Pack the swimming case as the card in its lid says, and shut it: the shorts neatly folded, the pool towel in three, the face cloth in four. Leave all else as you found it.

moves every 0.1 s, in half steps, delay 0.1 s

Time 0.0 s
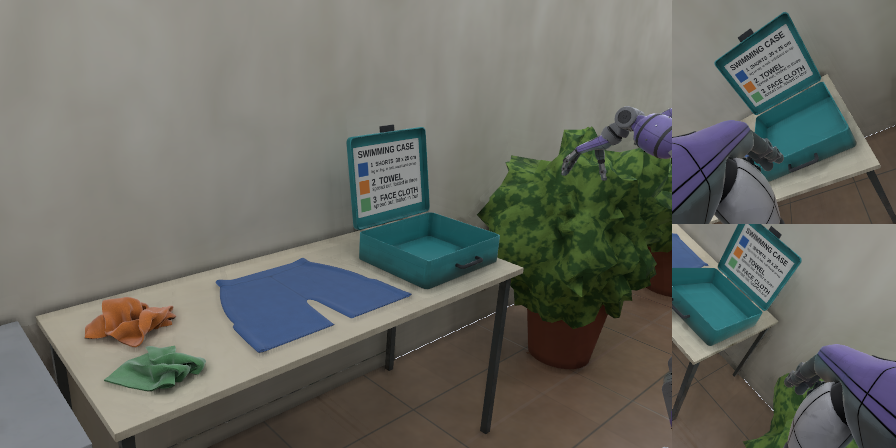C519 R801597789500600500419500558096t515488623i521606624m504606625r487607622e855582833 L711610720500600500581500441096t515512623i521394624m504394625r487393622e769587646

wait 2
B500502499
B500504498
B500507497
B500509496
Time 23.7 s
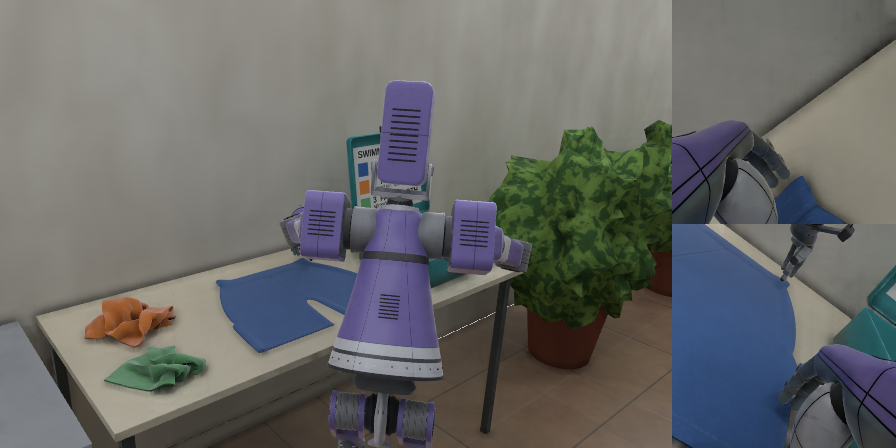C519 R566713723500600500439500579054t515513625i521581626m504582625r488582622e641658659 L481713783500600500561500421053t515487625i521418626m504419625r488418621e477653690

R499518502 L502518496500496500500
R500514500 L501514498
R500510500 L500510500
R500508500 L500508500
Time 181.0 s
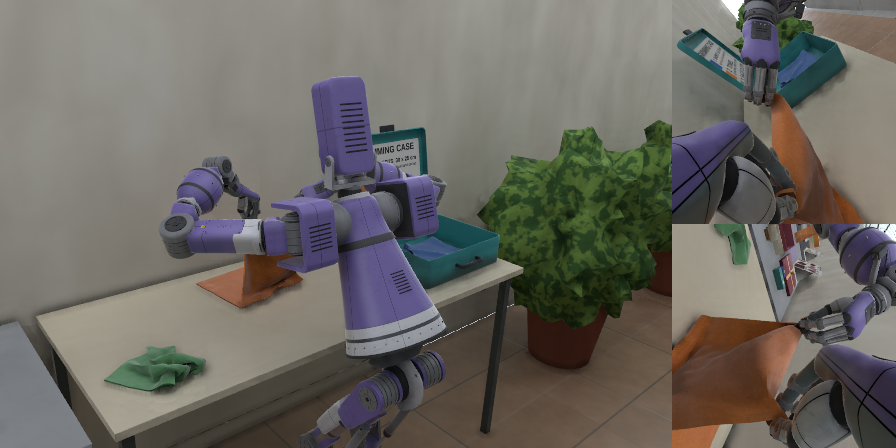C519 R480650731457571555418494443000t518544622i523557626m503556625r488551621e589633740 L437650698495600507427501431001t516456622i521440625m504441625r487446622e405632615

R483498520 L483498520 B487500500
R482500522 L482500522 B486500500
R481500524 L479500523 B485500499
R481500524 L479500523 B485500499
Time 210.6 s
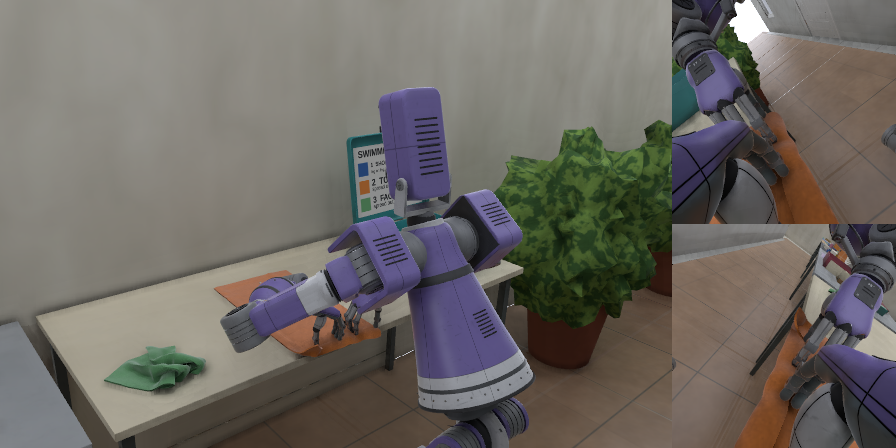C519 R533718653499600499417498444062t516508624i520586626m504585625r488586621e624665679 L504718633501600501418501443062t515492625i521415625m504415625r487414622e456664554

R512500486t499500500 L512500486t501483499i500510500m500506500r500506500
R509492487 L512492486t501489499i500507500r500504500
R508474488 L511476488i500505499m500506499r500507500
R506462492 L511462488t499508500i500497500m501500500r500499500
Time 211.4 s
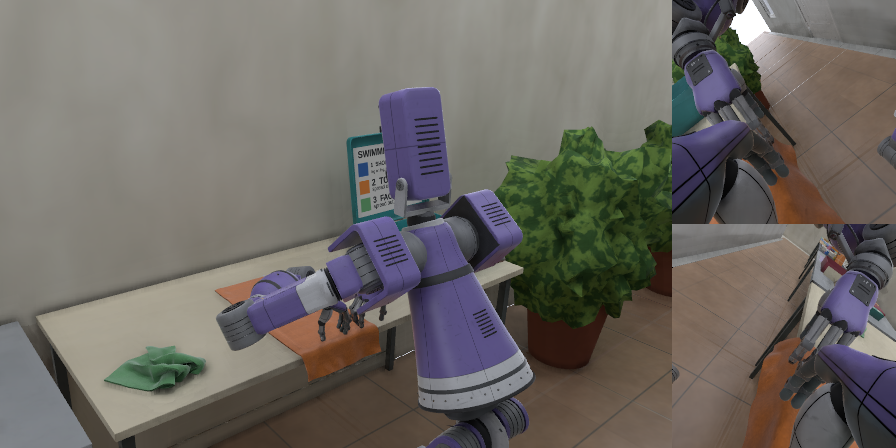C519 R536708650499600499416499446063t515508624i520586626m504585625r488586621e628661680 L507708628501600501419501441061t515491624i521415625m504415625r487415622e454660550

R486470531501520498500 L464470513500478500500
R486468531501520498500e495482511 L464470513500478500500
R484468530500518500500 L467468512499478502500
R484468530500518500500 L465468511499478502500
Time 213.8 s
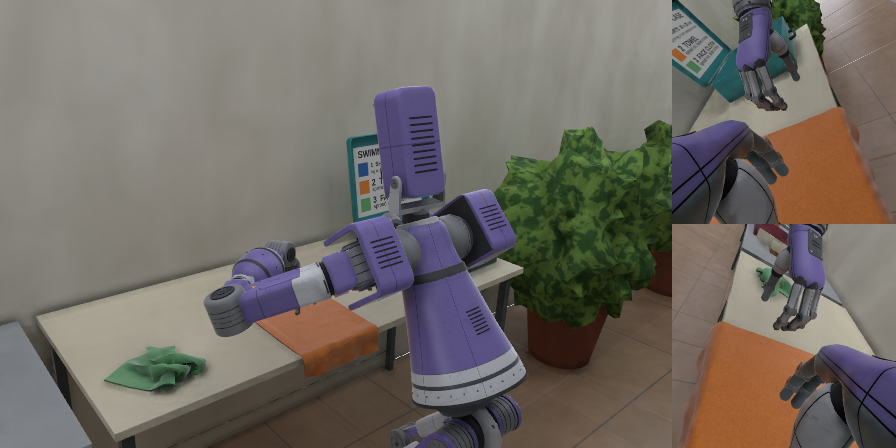C519 R524692670500600500403500477063t515508624i520586626m504585625r488586621e620655688 L485692639500600501448501415063t515492625i521414625m504414625r487414622e447650549

B555507501
B551507500
B543506500
B528504500
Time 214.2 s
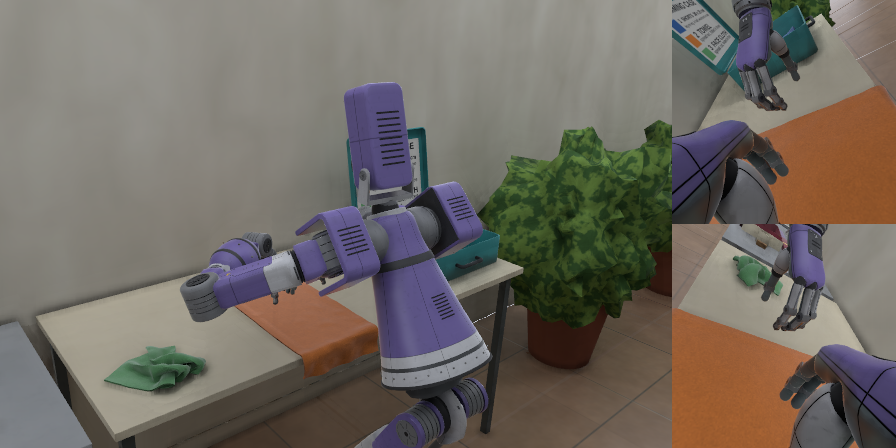C519 R507693686500600500403500477063t515508624i520586626m504585625r488586621e604655704 L468692655500600500448501415063t515492625i521414625m504414625r487414622e431650564

B513501500
hold
hold
hold
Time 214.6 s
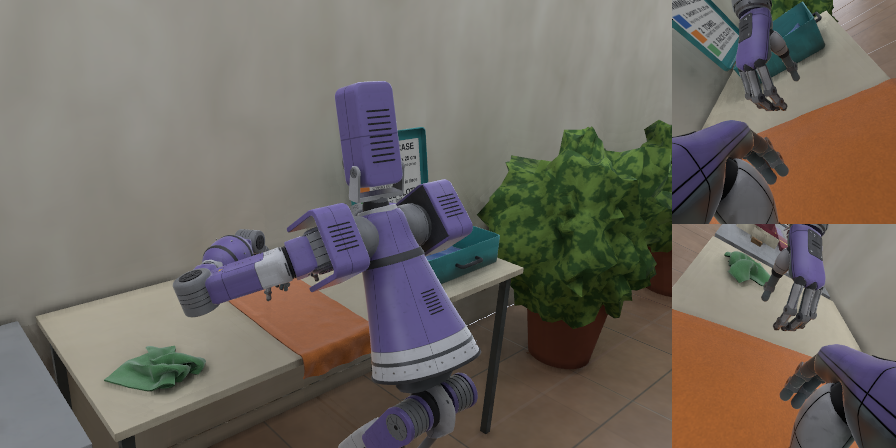C519 R503692690500600500403500477063t515508624i520586626m504585625r488586621e598655709 L465692659500600500448501415063t515492625i521414625m504414625r487414622e425650570

hold
hold
hold
hold
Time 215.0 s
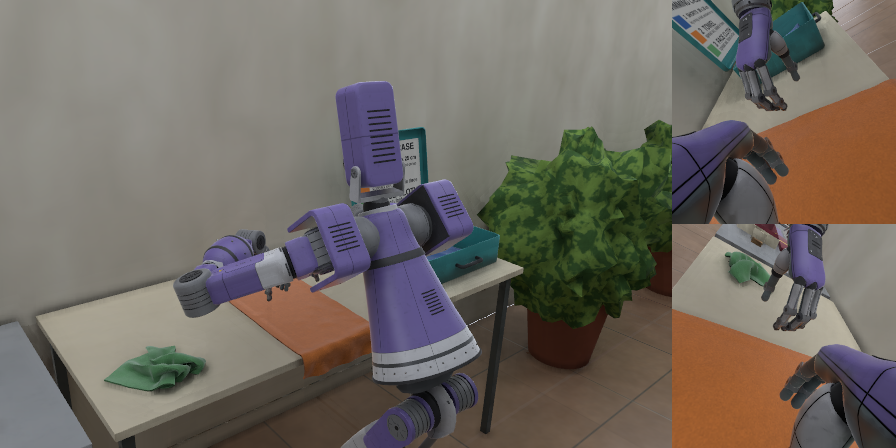C519 R503692690500600500403500477063t515508624i520586626m504585625r488586621e599655709 L464692659500600500448501415063t515492625i521414625m504414625r487414622e425650569

R494502512500512500500 L490502511500486500500
R486506527500526500500 L479506523500472500500
R484508532500530500500 L477508527500468500500
R484508532502530501500r500501500 L477508527502468501500
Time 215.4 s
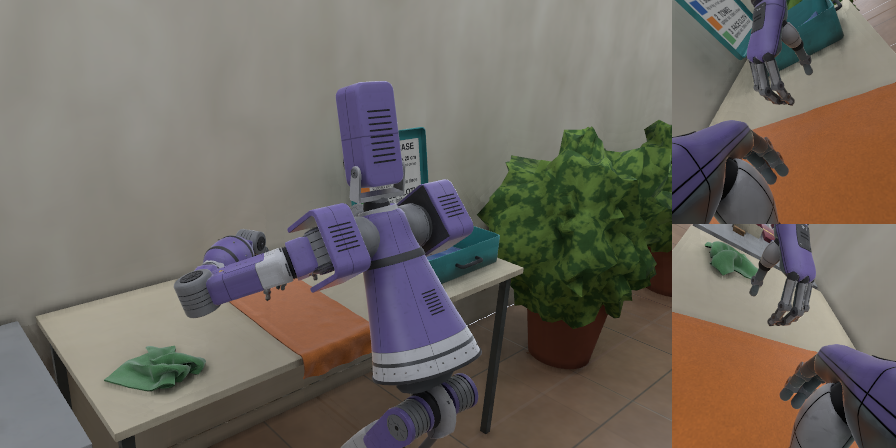C519 R502693693500600500401500489063t515508624i520586626m504585625r488586621e598656709 L462693662500600500459500409063t515492625i521414625m504414625r487414622e426651570

R484506532502530501500 L476506526502468501500
R484506532499532502500 L476506526500468500500
R484506532499530502500 L477506527500468500500
R484508532502530501500 L477508527502466501500
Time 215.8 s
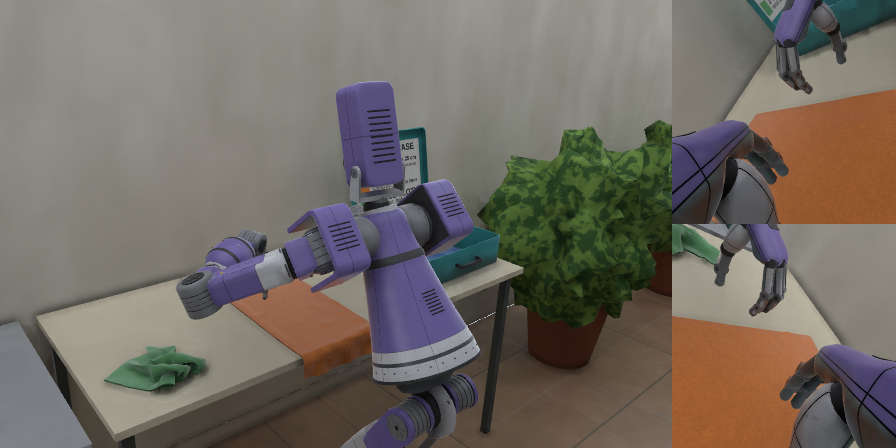C519 R498695700500600500401500512063t515508624i520586626m504585625r488586621e596658709 L457695667500600500482500402063t515492625i521414625m504414625r487414622e426653573

R484506532502530501500 L477506527502468501500
R484506530502530501500m500501500 L476506526502468501500
R484506532500530500500 L476508526500468500500
R485508533500530500500 L478508525500468500500
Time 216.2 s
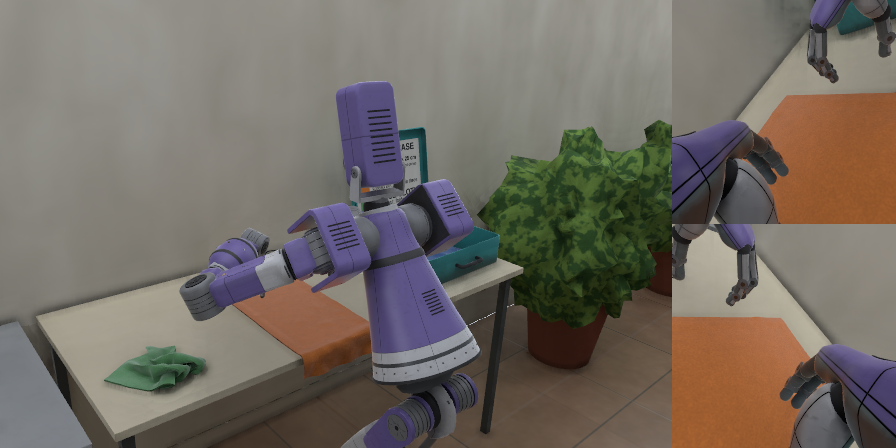C519 R495696707499600500406499533063t515508624i520586626m504586625r488587621e592661708 L451696673500600501507501400063t515492625i521414625m504414625r487414622e427657577

R485508533502530501500 L477506527501468503500
R484508530502530501500 L477506527501468503500
R484506532502530501500 L476508526500468500500
R484506532500530500500t500499500 L476508526500468500500t500501499i500499500m500499500r500499500e507508530
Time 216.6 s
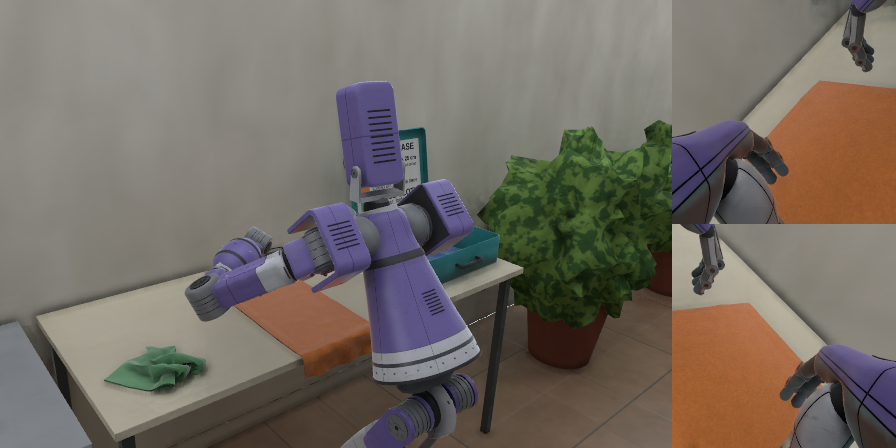C519 R491698714499600501416499554063t515508624i520586626m504586625r488587621e587664708 L446697679499600501530501405063t515492625i521414625m504414625r487414622e429660583

R484506532500530500500 L477508527502468501500e508508533
R484506532502530501500 L477506527502468501500t500501500
R484508530502530501500 L477506527500468500500
R485506528502528501500 L478504525499470502500
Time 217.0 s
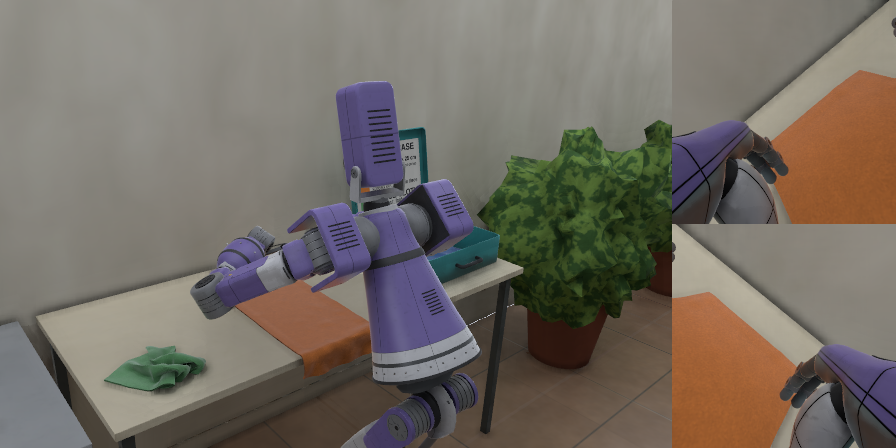C519 R488699721499600501430499571064t515507624i520586626m504586625r488587621e581666707 L441699684500600501552501415064t515493624i521414625m504413625r487413622e431662590

R491504518500518500500 L486504515499480502500
R497502505500506500500
R500500500e500494504
hold
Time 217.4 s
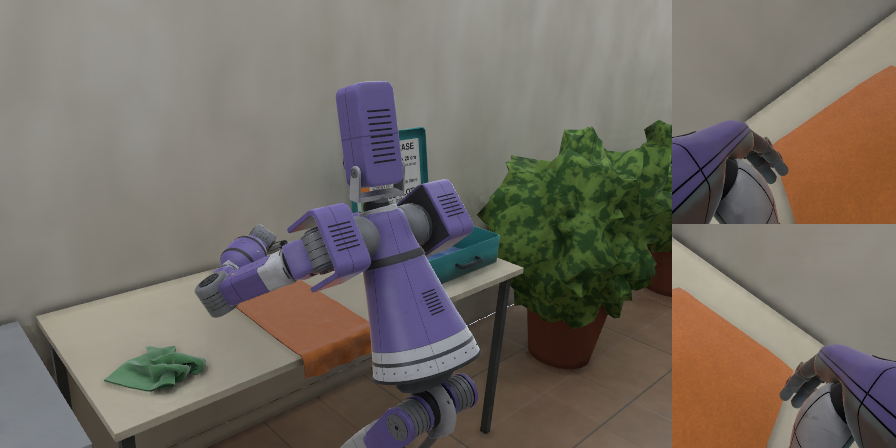C519 R486700724499600501438499578064t515507624i520586626m504586625r488587621e576668707 L439700687499600501562501422064t515493625i521414625m504413625r487413622e432664595

hold
R501520498 L501522498
R505542496 L501542494
R505554494 L502552492
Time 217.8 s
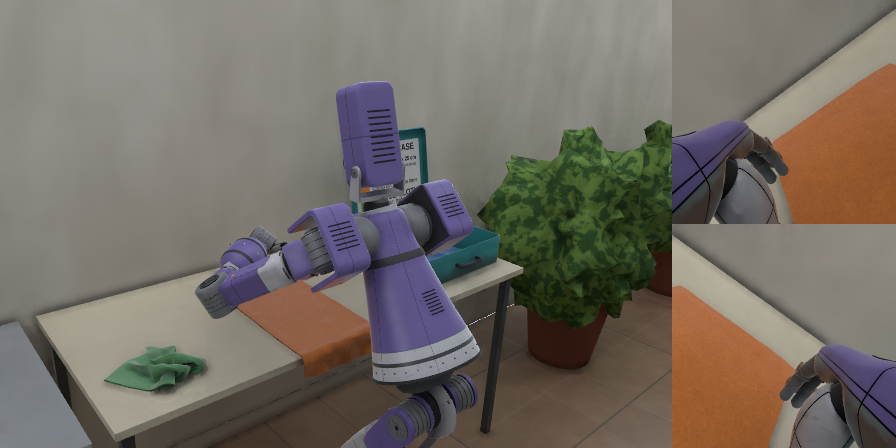C519 R486703724499600501438499578064t515507624i520586626m504586625r488587621e577667707 L439703687499600501562501421064t515493625i521414625m504413625r487413622e432665595

R505550494 L501550494
R504550493 L501552494
R503546495 L499548493e506512488
R502534496 L500534496e502506492
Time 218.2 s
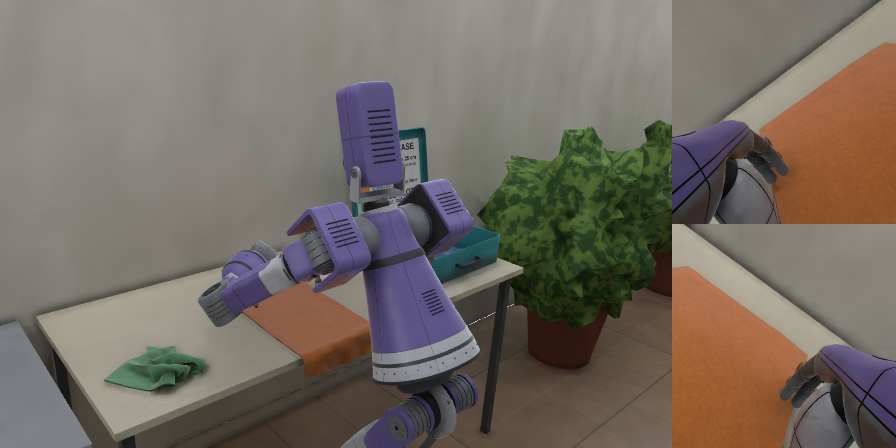C519 R487714723499600501438499578064t515507624i520586626m504586625r488587621e579672704 L439714685499600501562501421064t515493625i521414625m504413625r487413622e435669592

R500518500 L498516499
R500512500 L500510500
R500508500 L500508500
R500508500 L500508500
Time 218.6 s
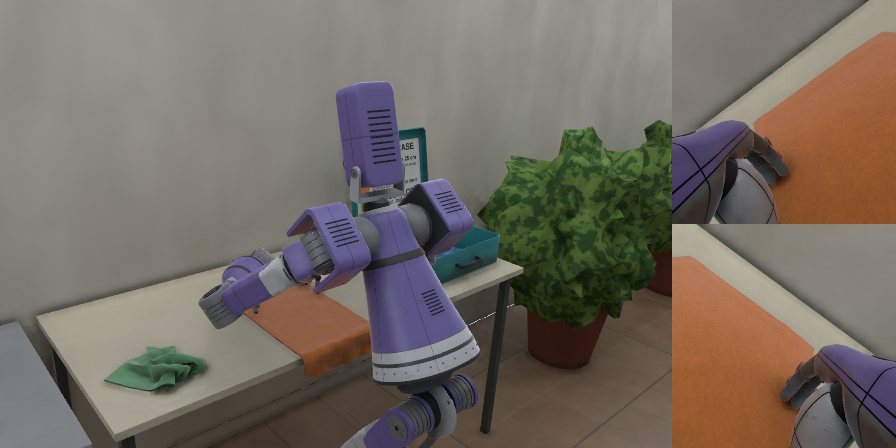C519 R487718722499600501438498578064t515507624i520586626m504586625r488587621e579674703 L439718685499600501562501421064t515493625i521414625m504413625r487413622e435670591

R500508500 L500508500
hold
hold
R494502508i501501499 L494502508
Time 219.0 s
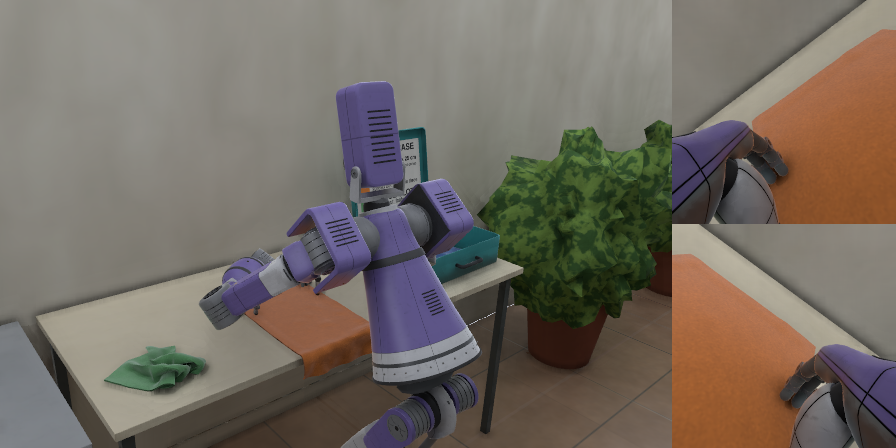C519 R487719722499600501438498578064t515507624i520586626m504586625r488587621e579674702 L439719685499600501562501421064t515493625i521414625m504413625r487413622e435670591

R487502516 L487502516
R485502521 L483502520
R485502521 L483502520t500499500
R483502520m500501501 L485502521m501500501
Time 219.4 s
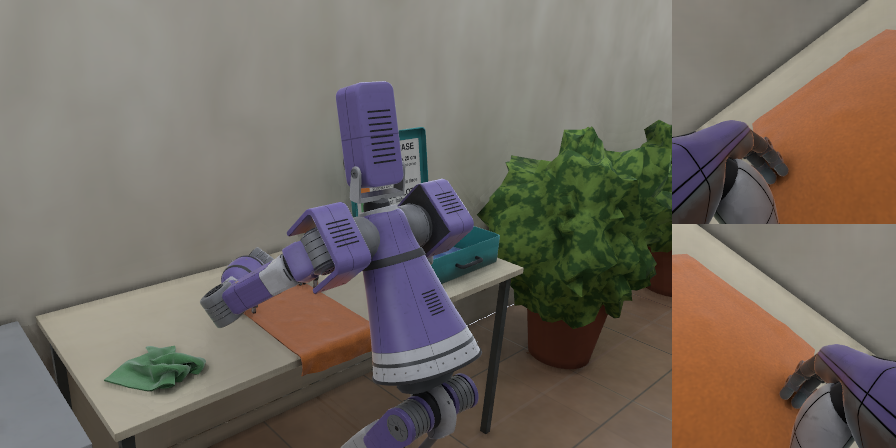C519 R485719726499600501438499578065t515506624i521587625m504586625r488587621e577674703 L436719688499600501562501421065t515494625i521414625m504414625r487413622e436670593

R483502520t500501501i500500501e482492504 L485502521
R484502523t500502501m500502501e484490505 L483502520t500498500
R485502521 L483502520
R484502519t500502500 L485502521
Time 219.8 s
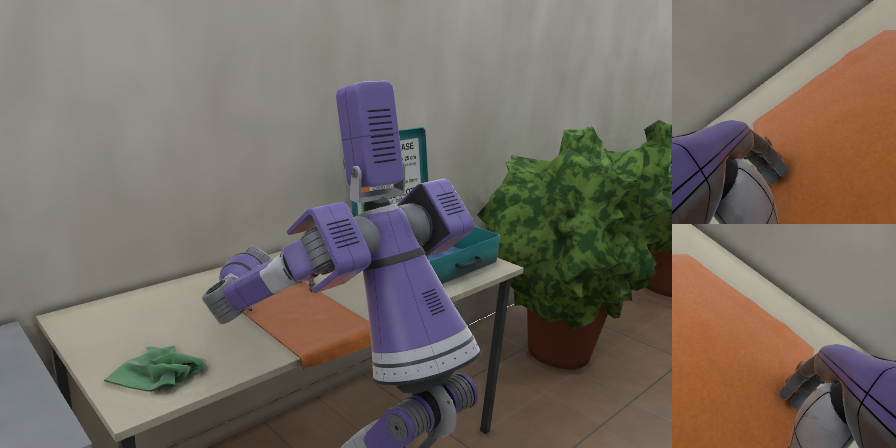C519 R482719730499600501438499578065t515506625i521587626m504586626r488587621e573672704 L433719692499600501562501421064t515493624i521414625m505414626r487413622e436669597

R483502520t500503500i500498500m500499500r500496500 L483502520
R485504521t501509500i500495500m500497500r500495500 L483502520m499499500
R485502521t501515499i500492500m500494499r500495500 L485502521
R483502520t501513499r500496500 L483502520
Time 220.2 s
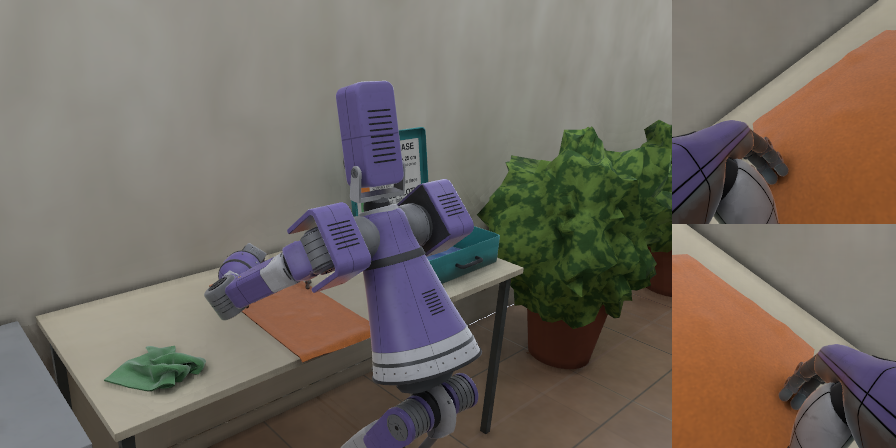C519 R478719734499600501438499578059t515510625i521583626m504583626r488583621e570672704 L430719697499600501562501421064t515493624i521414625m504414626r487413622e437669601

R483504520t500508499i500494499m500495499r500494500 L483502520
R483502520i500495499m500494500r500491500 L485502521
R485502521r500492500 L485502521
R485502521t500501500r500494500 L483502520t500498499
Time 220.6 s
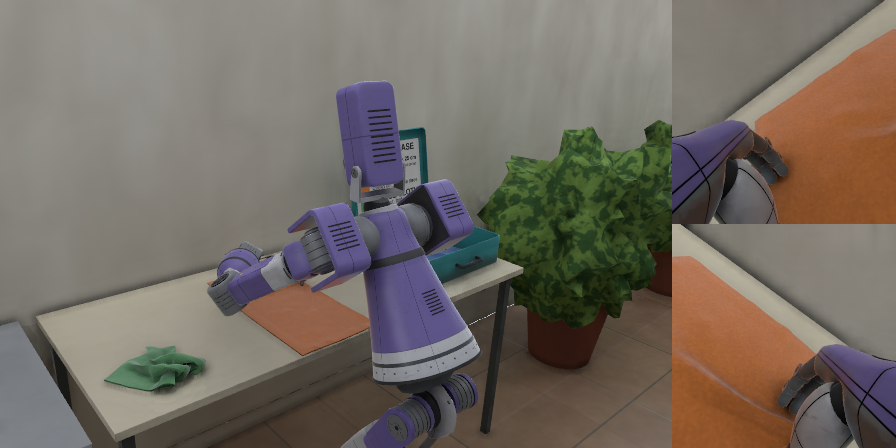C519 R475719738499600501438499578042t515519624i521576625m504576625r488575621e565671704 L426719701499600501562501421064t515493624i521414625m504414626r487413622e438668605

R485502521m500498500r500496500 L483502520m500498499
R483502520t500499500 L483502520
R485502521r500498500 L485502520t500499500
R489502512 L489500512m500499500
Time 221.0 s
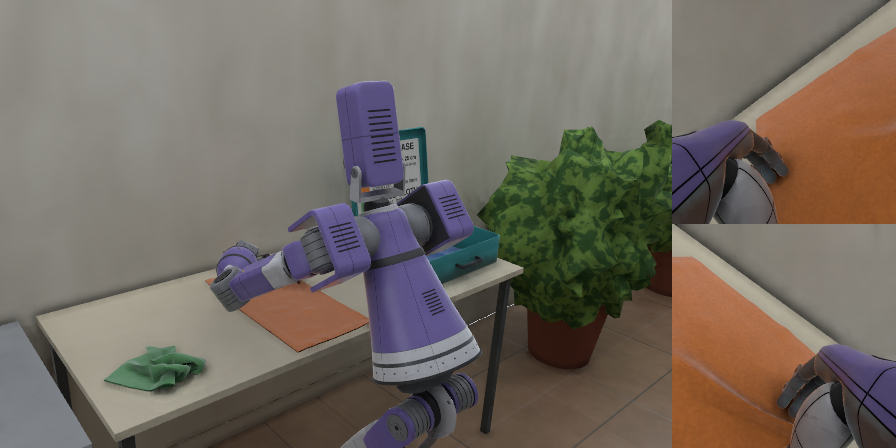C519 R471719743499600501438499578041t515518624i521575625m504573625r488570621e561669704 L423719705499600501562501421064t515492624i521414625m504413625r487413622e439667609

hold
Rm500500501 Lt500499501m500500501
Lt500500501m500501501
Lt500498500i500502500m500503500r500502500
Rt500499500i500502500m500503500r500504500 Lt500495500m500501500r500506500
Rt500495500i500506500m500508500r500510501 Lt501487499i500507500m500502500
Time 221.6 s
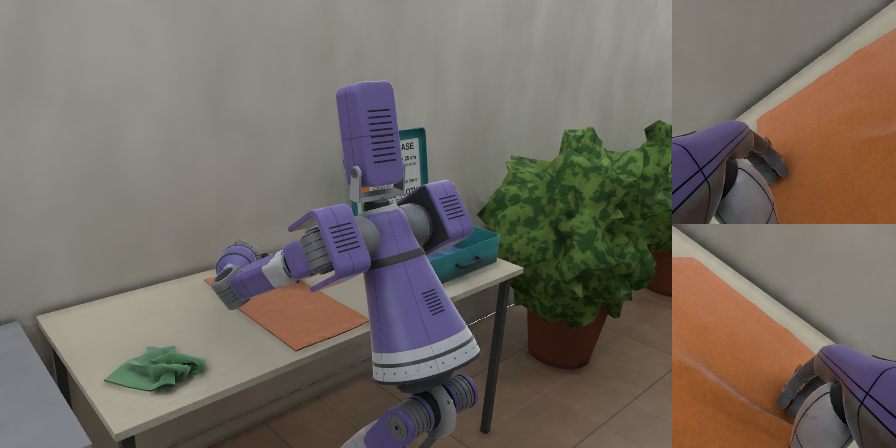C519 R470719744499600501438499578041t515517624i521575625m504572625r488569621e559669704 L422719706499600501562501421063t515492624i521414625m504413625r487413622e439666611

Rt500493500i500509500m500511500r500512500 L499502502t501480498i500510500m500504500
Rt500493500m500510500r500512500 Lt501485499m500505500r500503500
Rt500494500m500507500 Lt500493500i500506500m500506500r500505500
Rt500495500m500505500 L500502500i500504500m500505500r500507500
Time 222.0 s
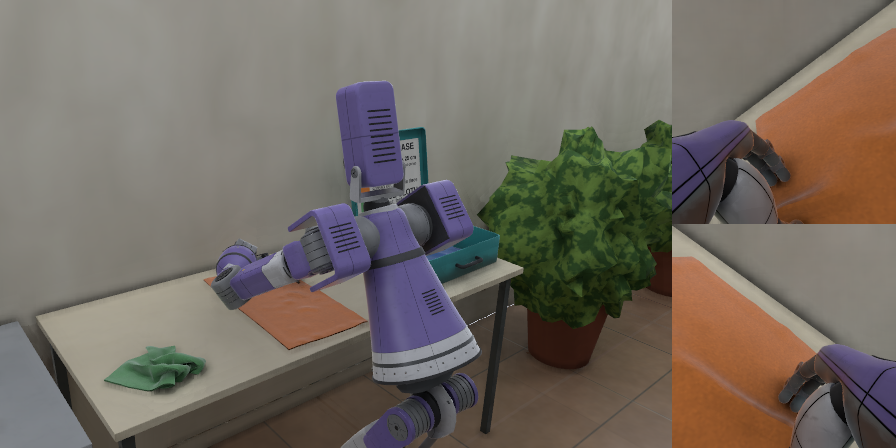C519 R470719744499600501438498578055t515512624i521582625m504582625r488581622e559669704 L422719706499600501562501421040t516476623i521423625m504417625r487419622e439666611

Rr500501500 Lt499501501m500504500r500507500
Rt500501501i500498501m500499501r500498500 Lt499501500m500503500r500505500
Rt501506500i500497500m500499500r500494500 Lt499504500i500499500m500501500r500501500
Rt501514499i500493500m500496500 Lt499509500i500495500m500498500r500494500
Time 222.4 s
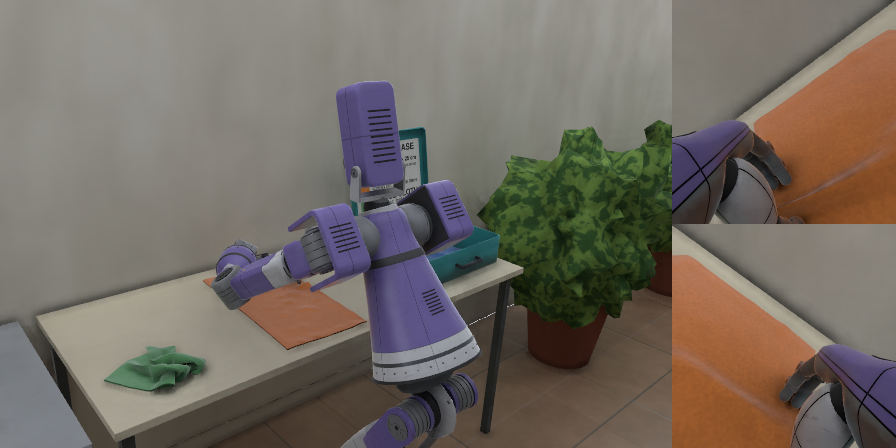C519 R470719744499600501438498578061t515509624i521584625m504586625r488584622e559669704 L422719706499600501562502421035t516475624i521426625m504422625r487427622e439666611

Rt502523497i500489499m500494499 Lt500512501i500493500m500496500r500491500
Rt501523496i500487499m500493499r500497500 Lt500511501i500493500m500496500
Rt501512498i500491499m500494499r500495500 L500502500t500509500i500495500m500497500
Rt500502500m500495500r500493500 Lt500507500i500496500m500498500
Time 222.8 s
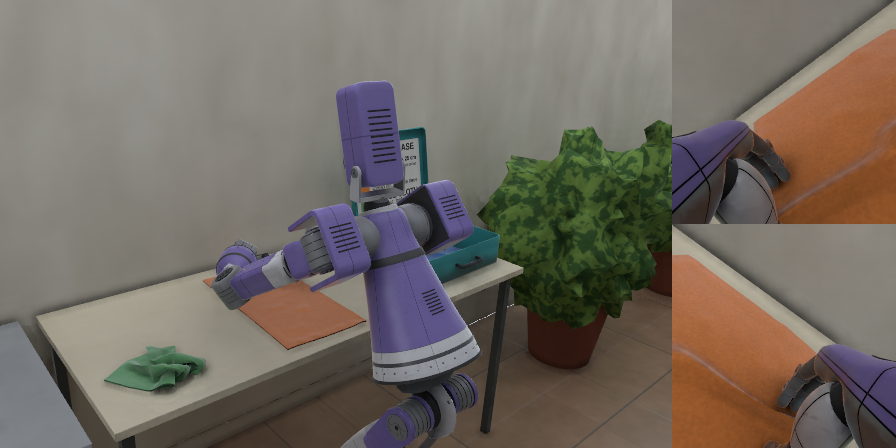C519 R470719744499600501438498578033t516529622i521574625m504579624r488578622e559669704 L422719706499600501562501421049t515485624i521420625m504420625r487420622e439666611

Rt499496502i500498500r500493500
Rt499495502i500499501r500495500 Lt500499500i500502500m500502500r500502500
Rt499494502i500502501m500501501r500499500 Lt501489500i500505500r500505500
R500502500t499489502i500506501m500503501r500506500 Lt502477497i500512499m500506499
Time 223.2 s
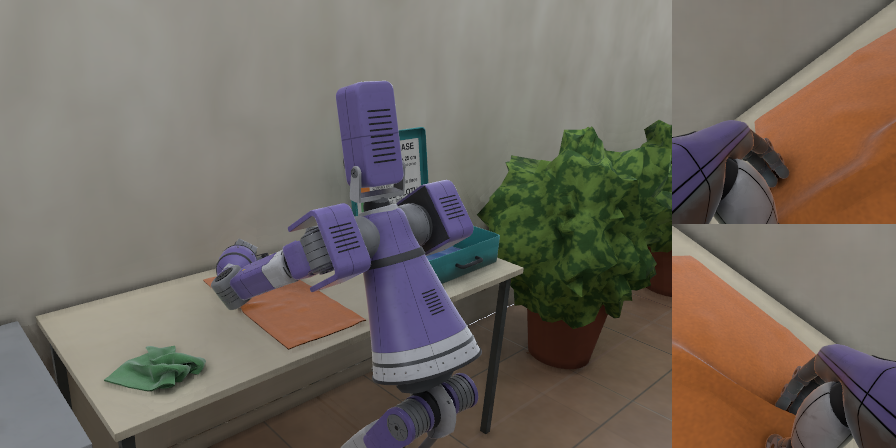C519 R470719744499600501438498578027t516530623i521569625m504574624r488571622e559669704 L422719706499600501562501421057t515490624i521418625m504418625r487419622e439666611

Rt500486501i500509500m500504501r500509500 Lt503467493i500517498m500508499
Rt500487500i500508500m500504500 Lt502475494m500509499r500504500
Rt500489500i500506500m500503500 Lt500491498m500507500r500507500
Rt500492500m500503500 Lt499504502i500502500m500505500r500509500
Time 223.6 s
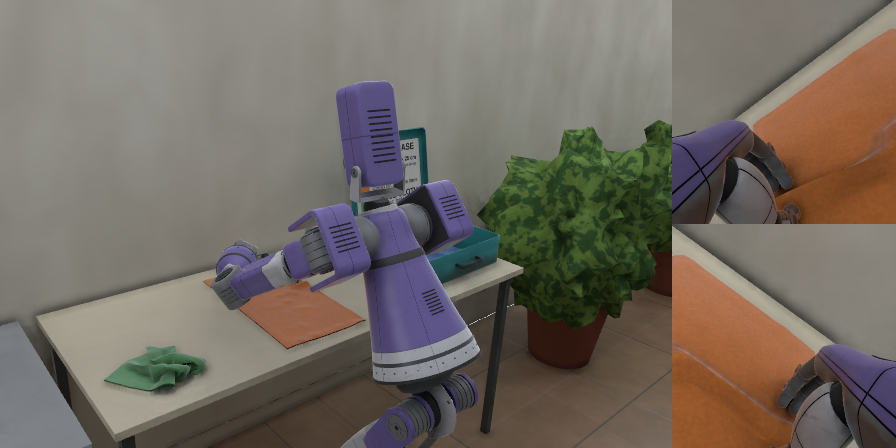C519 R470719744499600501438498578044t515519624i521577625m504577625r488578622e559669704 L422719706499600501562501421015t517460620i521434624m504426624r487424622e440666611

Ri500501500 Lt499508503m500504500r500508500
Rt500501500i500498500m500498500r500498500 Lt499507503i500498501
Rt501508500i500497500m500499500r500495500 Lt499509503i500496501m500499501r501500500
Rt501520497i500491499m500495499 L500502500t499513503i500492501m500495501r500493500
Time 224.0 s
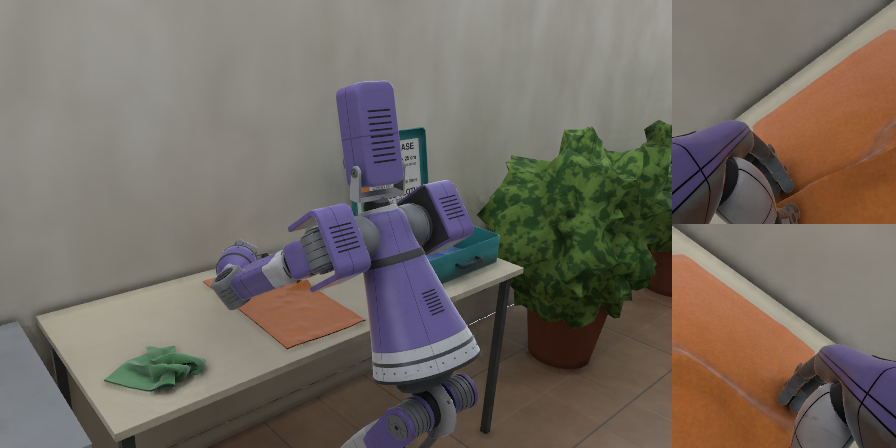C519 R470719744499600501438498578052t515513624i521579625m504579625r488579622e559669704 L422719706499600501562502421016t516464621i521435624m504431624r487434622e440666611

Rt502531493i499485497m500493498 Lt499517502i500490501m500493501r500490500
Rt502528493i499485497m500491499r500497500 Lt499515502m500494501
Rt501512498i500491499r500495500 Lt500513501i500495501m500495501
Rt500498502i500498501m500496501r500493500 Lt500510500i500497500m500496500r500498500
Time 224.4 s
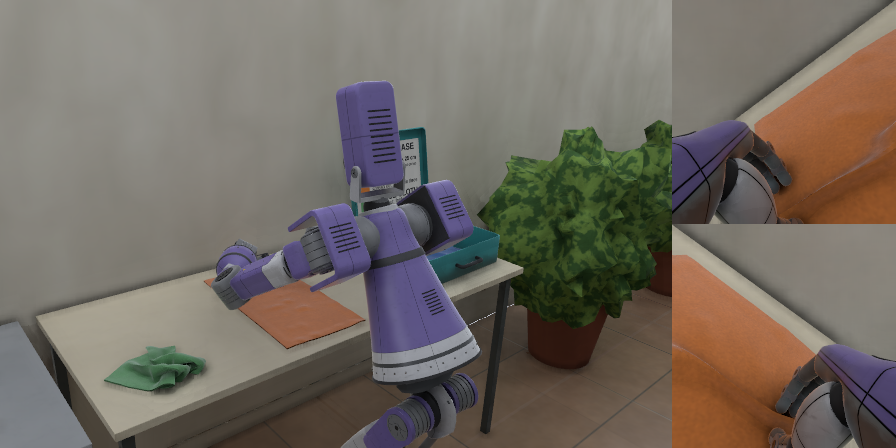C519 R471719744499600501438498578014t516540619i520566623m504572623r488574622e559669704 L422719706499600501562502421037t515478624i521426625m504426625r487425622e439666611

Rt499493504r500493500
Rt499493503m500498501r500495500 Lt500502500i500501500m501500500r500502500
Rt499492503i500502501m500500501r500499500 Lt501492500i500504500m500502500r500506500
Rt499488502i500507501m500504501r500505500 Lt501480497i500510499m500506499
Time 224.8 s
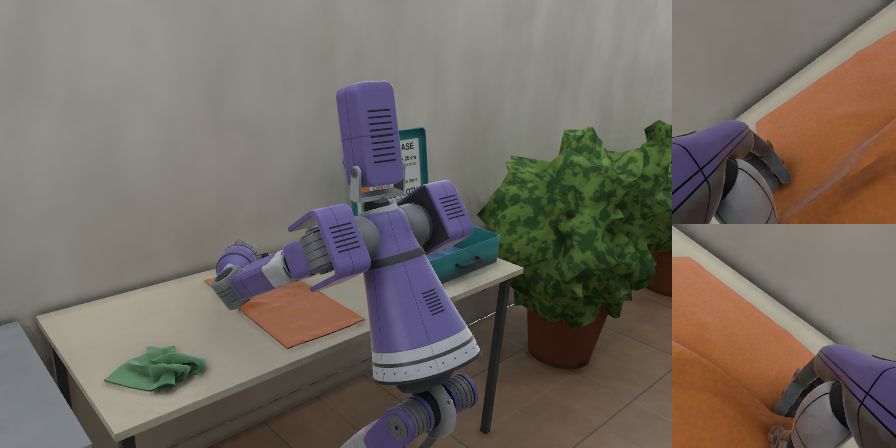C519 R470719744499600501438498578014t516537622i520564624m504568624r488566622e559669704 L422719706499600501562501421048t515486624i521424625m504423625r487424622e439666611

Rt499485502i501509501m500506501r500509500 Lt502469493i500515497m500508498
Rt500486502i501509501 Lt502472492i499514496m500509498r500503500
Rt500488501i501507500m500505500 Lt501488497i500507498m500506499r500504500
Rt500491500 Lt500502502i500501501r500506500
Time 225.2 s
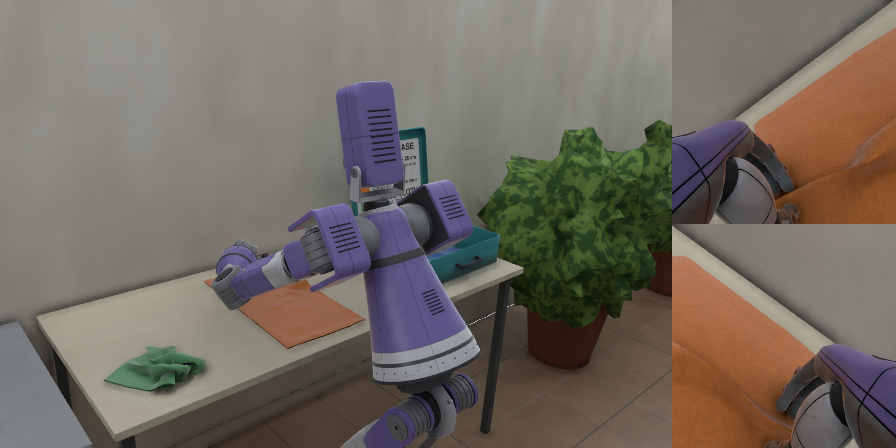C519 R470719744499600501438498578033t515524624i521572625m504572625r488573622e559669704 L422719706499600501562501421010t516459619i521438623m504430624r487430622e440667611

Rt500493500i500503500m500503500 Lt499507503i500499501m500501501r500505500
Rt500499500i500499500m500498500r500498500 Lt499508503i500499501r500504500
Rt500506500m500499500r500496500 Lt499509503i500497501m500499501r500499500
Rt501519497i499492499m500496499 Lt499512503i500493502m500497501r500495500
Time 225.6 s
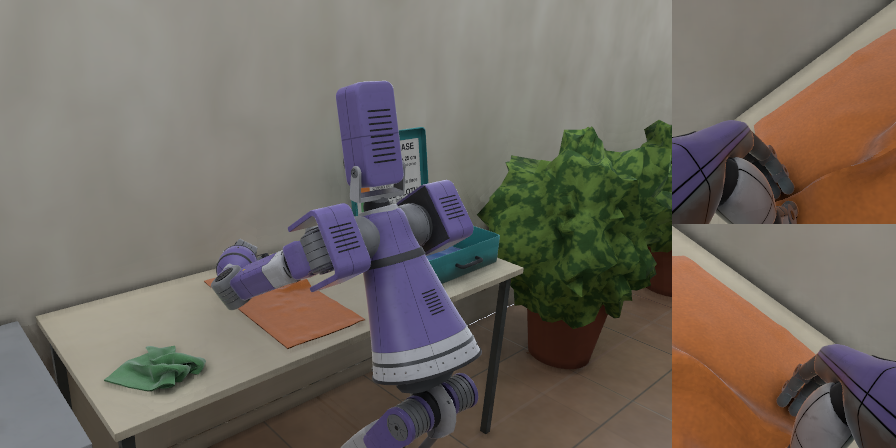C519 R470719744499600501438498578043t515517624i521576625m504575625r488574622e559669704 L422719706499600501562502421011t516462621i521438624m504433624r487436622e440667611

Rt502530492i499486497m500493498 Lt499514503i500491502m500495501r500492500
Rt503530490i499484496m500491498r500498500 Lt500513502i500492501m500495501
Rt502515495i500490498r500496500 Lt500511501i500494500m500496501
Rt500499502i500498501m500497501r500495500 Lt500508501i500496500m500497501
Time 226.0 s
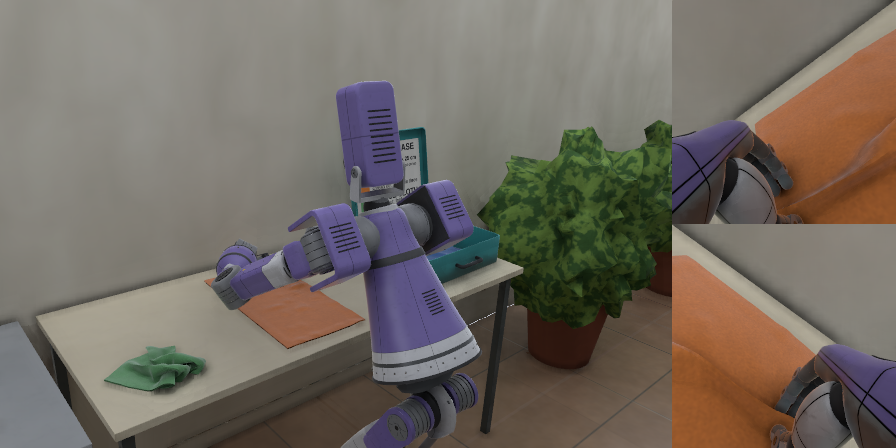C519 R471719744499600501438498578007t517543618i520563623m504568623r488570622e559669704 L422719706499600501562502421029t515474624i521430625m504430625r487429622e440666611

Rt499494504i500500501r500495500 Li501497500
Rt499493504r500496500 Lt500499500i500501500m500501500r500502500
Rt499492503i500502501m500501501r500499500 Lt501491498i500503499m500502499r500505500
Rt499488503i500505502m500503501r500504500 Lt501481496i500509498m500505498
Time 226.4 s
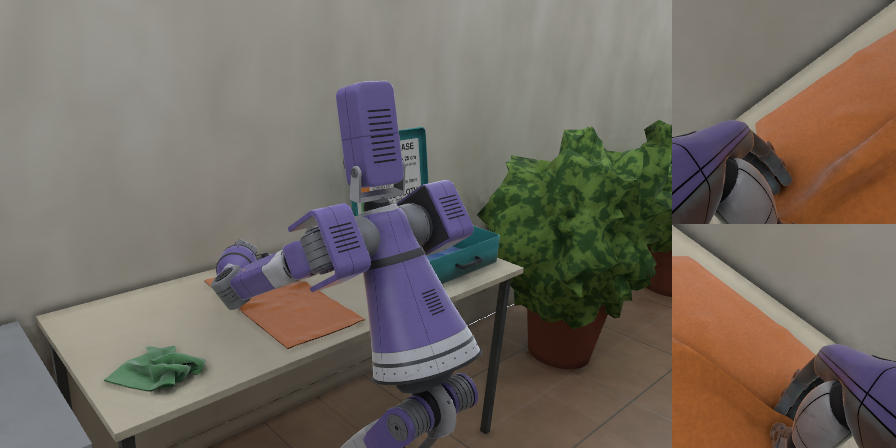C519 R470719744499600501438498578008t516540621i521562624m504565624r488564622e559669704 L422719706499600501562502421038t515480625i521427625m504428626r487428622e439666611

Rt499486502i500507501m500504501r500506500 Lt502474493i500513497m500507498
Rt500487502i500506501m500504501
Rt500490501i501505501m500504501 Lt501491497m500505499r500503500
Rt500492501 Lt500501501i500501500m500503500r500504500
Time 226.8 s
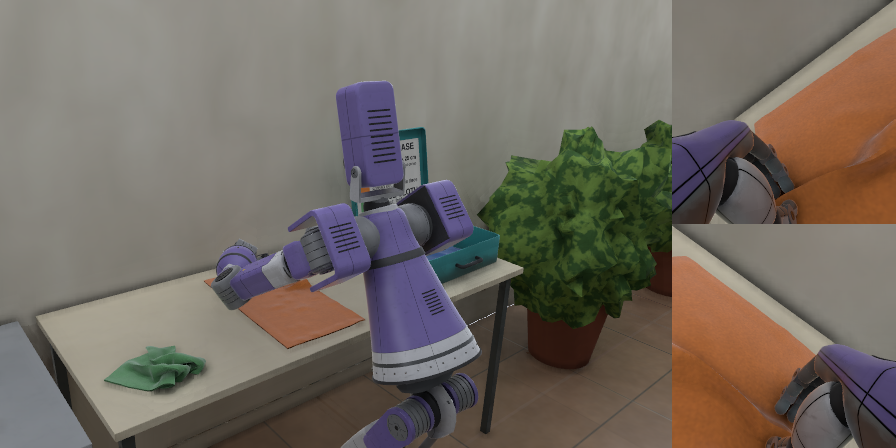C519 R470719744499600501438498578025t515528624i521568625m504568625r488569622e559669704 L422719706499600501562501421007t516458620i521438623m504434624r487433622e440667611

Lt500505502i500499501m500501501r500504500
Rt500500501i500498500m500499500r500498500 Lt500506502
Rt500508499i500495499r500494500 Lt499507503i500498501m500499501r500500499
Rt501516497i499492498m500496499 Lt499509503i500497501m500497501r500497500
